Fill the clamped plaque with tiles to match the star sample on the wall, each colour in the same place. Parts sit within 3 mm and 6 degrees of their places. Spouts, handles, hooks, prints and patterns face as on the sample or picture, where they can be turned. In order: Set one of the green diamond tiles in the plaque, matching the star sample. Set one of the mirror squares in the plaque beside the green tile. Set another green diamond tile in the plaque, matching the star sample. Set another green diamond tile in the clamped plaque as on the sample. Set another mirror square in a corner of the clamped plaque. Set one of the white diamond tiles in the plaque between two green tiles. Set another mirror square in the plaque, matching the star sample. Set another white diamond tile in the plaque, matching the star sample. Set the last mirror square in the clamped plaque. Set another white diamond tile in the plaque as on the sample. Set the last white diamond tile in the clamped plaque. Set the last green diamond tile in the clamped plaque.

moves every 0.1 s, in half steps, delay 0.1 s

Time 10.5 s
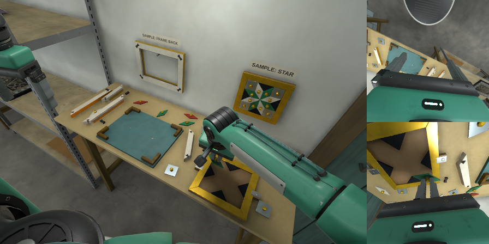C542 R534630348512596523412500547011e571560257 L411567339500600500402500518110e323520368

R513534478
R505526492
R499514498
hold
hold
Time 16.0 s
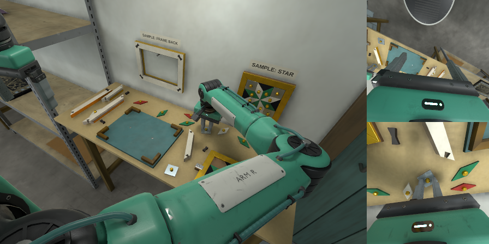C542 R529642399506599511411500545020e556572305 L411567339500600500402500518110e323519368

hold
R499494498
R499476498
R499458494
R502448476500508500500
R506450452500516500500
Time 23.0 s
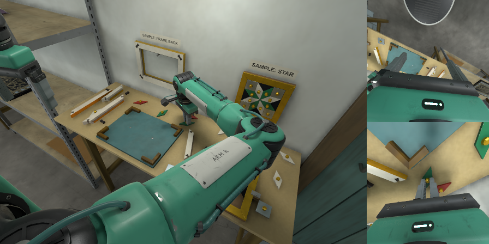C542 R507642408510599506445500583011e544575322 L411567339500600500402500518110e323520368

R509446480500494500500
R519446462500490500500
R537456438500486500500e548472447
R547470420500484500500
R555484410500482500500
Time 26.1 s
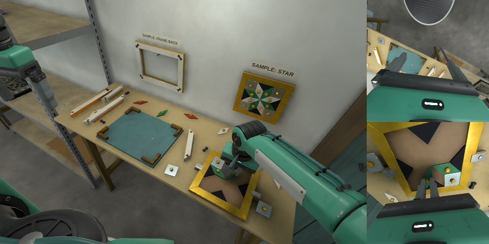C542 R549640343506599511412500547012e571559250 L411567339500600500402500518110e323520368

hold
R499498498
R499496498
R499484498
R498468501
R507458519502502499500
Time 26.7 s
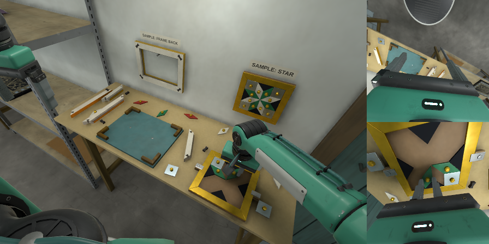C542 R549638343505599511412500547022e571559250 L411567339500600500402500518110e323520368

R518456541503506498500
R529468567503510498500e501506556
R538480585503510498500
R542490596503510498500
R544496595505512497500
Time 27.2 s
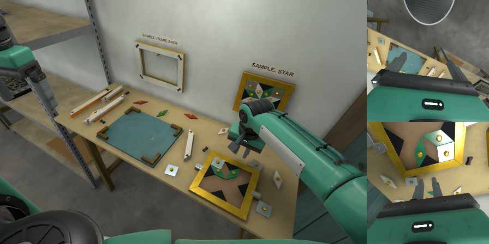C542 R556630359507599512415500553022e571560259 L411567339500600500402500518110e323520368

R543498593504512495500
R540500588504510495500
R531510575505510497500
R523520554503508498500
R512524528
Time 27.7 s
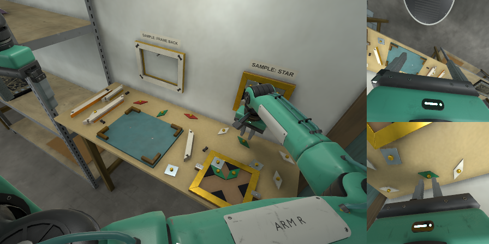C542 R567632381511598514421500561022e568565279 L411567339500600500402500518110e323520368

R504522507
R501512497e499498505
hold
hold
hold
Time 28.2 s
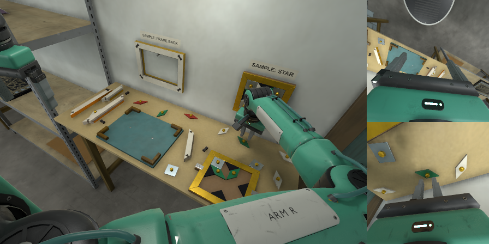C542 R568636384511598515421500561022e567566283 L411567339500600500402500518110e323520368

R497512499
R497526499502498499500
R499528498
R499518498
R496508498
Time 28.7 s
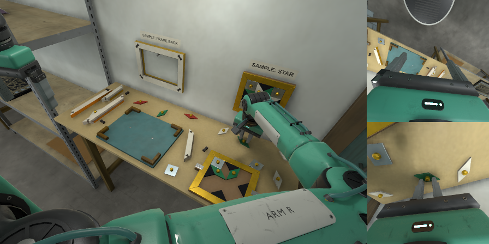C542 R568641384512598515420500561022e567567283 L411567339500600500402500518110e323520368

hold
hold
R499496498500500500478
hold
hold
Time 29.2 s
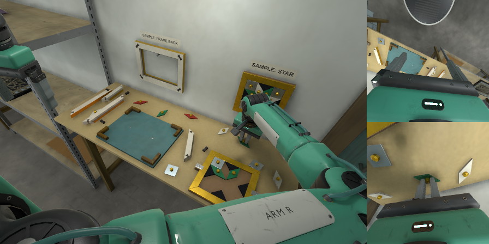C542 R568642384512598515420500561011e567568283 L411567339500600500402500518110e323520368

hold
R497494499
R497476499
R498458497
R493448481500498500500
R485450464500496500500
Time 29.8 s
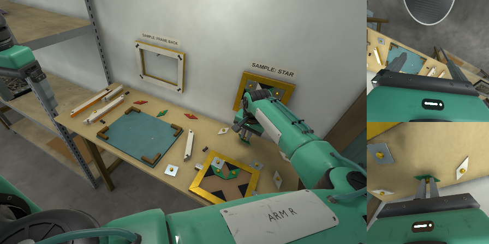C542 R568637383512598516420500560011e567567283 L411567339500600500402500518110e323520368

R476460442500494500500
R470474424500494500500
R467486412498494501500
R465494409498494501500
R464498407500492500500
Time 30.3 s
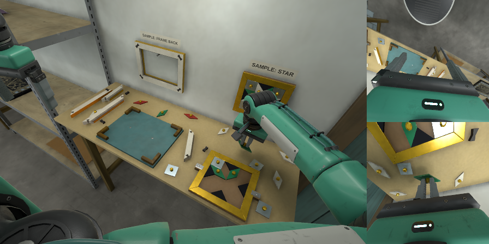C542 R561629366511598516417500556011e571562267 L411567339500600500402500518110e323520368

R464500407500492500500
R464498407498494501500
R464500410498494501500
R466502413498494501500
R469508418500494500500
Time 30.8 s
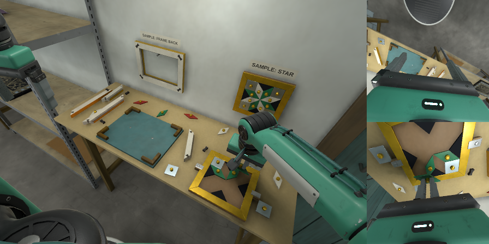C542 R552630342510598517414500551011e571557246 L411567339500600500402500518110e323520368

R475518436500494500500
R482528455
R488530477
R495524491
R497514499
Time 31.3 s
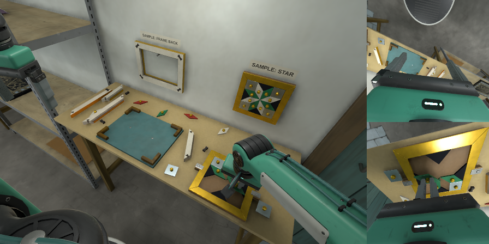C542 R548636329509598517412500548011e569553234 L411567339500600500402500518110e323520368

R499504498
hold
hold
R499498498500498500500
R499502498500496500500
R498504497
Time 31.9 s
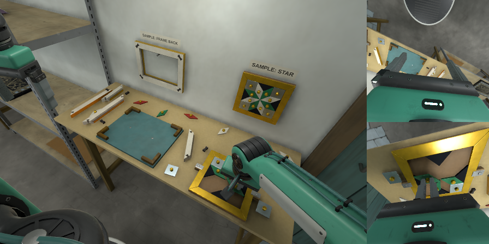C542 R548637329509598517412500548011e569553235 L411567339500600500402500518110e323520368

R499506498
R499506498
R500506500
hold
hold
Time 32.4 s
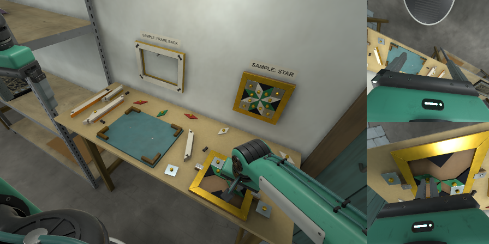C542 R548639329509598517411500547011e570553235 L411567339500600500402500518110e323520368

hold
R497498499499500498511
hold
hold
R499498498
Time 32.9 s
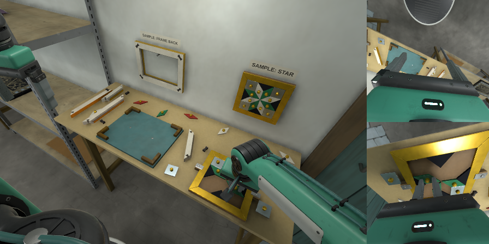C542 R548640329509598516412500547022e570554236 L411567339500600500402500518110e323520368

R499490498
R499476498
R503464505500498500500
R515460517497496502500
R533466531493494504500
R547478546490494506500
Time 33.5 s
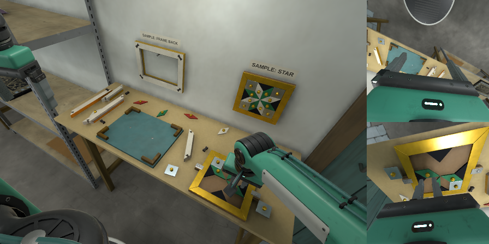C542 R550634331508598516411500545022e570553235 L411567339500600500402500518110e323520368

R556488557490492506500
R561494561489492505500
R560496560489492505500e507520573
R556498557490494504500e504512572
R548504548492494502500e500512566
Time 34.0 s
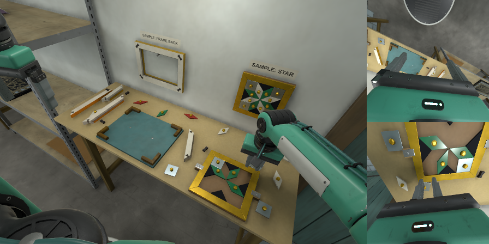C542 R564631345502600506408500539022e571558250 L411567339500600500402500518110e323520368

R536514536492494502500
R524522523494496501500
R511522510
R502516499
R498506497
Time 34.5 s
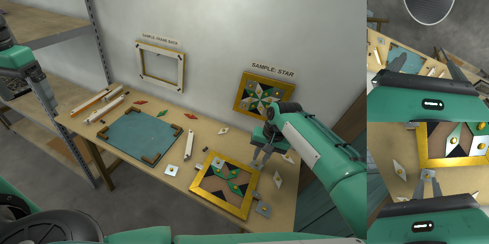C542 R573636354500600500407500535022e571561262 L411567339500600500402500518110e323520368

hold
hold
hold
R499512498500498500500
R499526498
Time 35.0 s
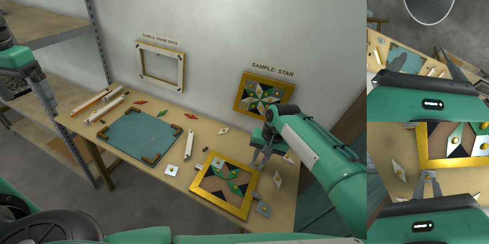C542 R573637354500600500407500535022e571561262 L411567339500600500402500518110e323520368

R499528498
R500520500
hold
R497500499
hold
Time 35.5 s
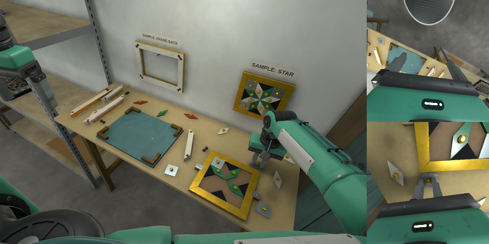C542 R574643354500600500406500535022e571563263 L411567339500600500402500518110e323520368

R497496499502500499478
hold
hold
R499498498
R499486498
R499466498
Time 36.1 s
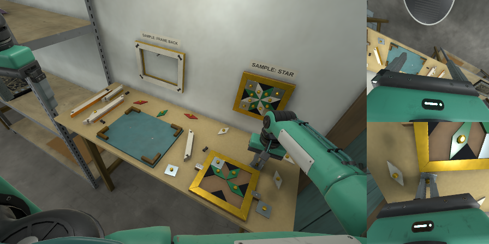C542 R574643354500600500406500535011e571563263 L411567339500600500402500518110e323520368

R489452490500494500500
R475452478498486501500
R458462462500480500500
R443476453500476500500
R441494449500476500500
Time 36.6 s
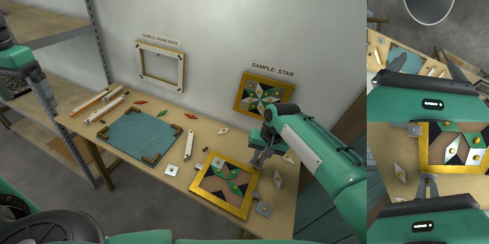C542 R569633350500600500404500526011e571560257 L411567339500600500402500518110e323520368

R451512458498478501500
R466524471498484501500
R483526487500492500500
R495518496
R499508498
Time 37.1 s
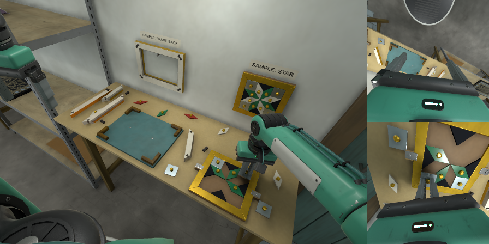C542 R559636341500600500401500510011e571559251 L411567339500600500402500518110e323520368

hold
hold
R497498499
R497502499500498500500
R497506499
R499506498
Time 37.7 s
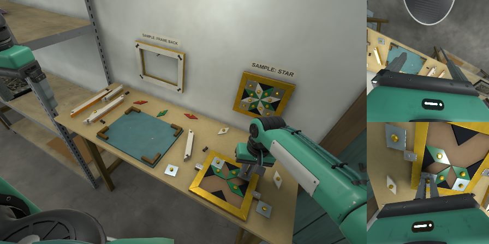C542 R559638341500600500400500510011e571559251 L411567339500600500402500518110e323520368

R499506498
R500506500
hold
hold
hold
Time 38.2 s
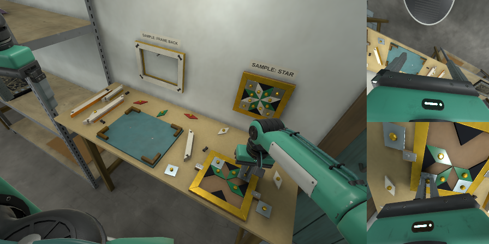C542 R559640341500600500400500509011e571560252 L411567339500600500402500518110e323520368

R497498499500500500511
hold
hold
hold
R498490497
R498476497
